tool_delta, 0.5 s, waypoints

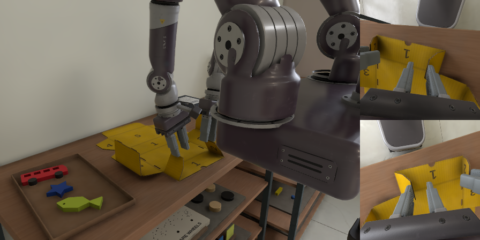R 91 353 809, -15 97 -21, -70 -25 -67, 30. L 0 353 727, 23 96 13, -69 26 -68, 30. Base. Camera 428, 0 34 94, 100 0 0

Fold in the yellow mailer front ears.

R498501532491500500501 L498498533509501501501 B500500500
